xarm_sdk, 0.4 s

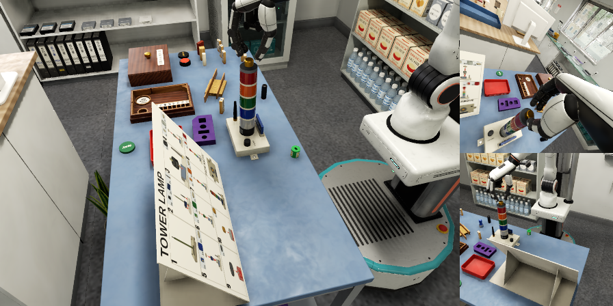R 628 -99 319, 5 -3 -100, 68 -73 5, 29, tips 21 41 177, 34 92 178, 9 92 177, -14 57 94, -30 55 85. Base. Camera 862 634 710, -16 -68 -71, -97 24 -2
arm.set_servo_cartesian([627.9, -99.2, 319.1, 177.0, -0.7, 43.2])
arm.set_gripper_position(183)
arm.move_thumb(20.9, 41.1, 176.6)
arm.move_index(33.8, 91.7, 177.8)
arm.move_middle(8.9, 91.6, 177.5)
arm.move_ring(-14.0, 57.1, 93.8)
arm.move_little(-30.1, 55.1, 84.8)
base.move(0.0, 0.0, 0.0)

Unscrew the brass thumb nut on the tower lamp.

arm.set_servo_cartesian([630.4, -99.0, 317.7, 176.5, 0.1, 6.8])
arm.set_gripper_position(179)
arm.move_thumb(21.0, 41.5, 176.3)
arm.move_index(34.0, 91.0, 177.8)
arm.move_middle(8.9, 91.4, 177.3)
arm.move_ring(-14.1, 57.7, 93.1)
arm.move_little(-30.1, 55.7, 84.5)
base.move(-0.1, 0.2, 0.0)
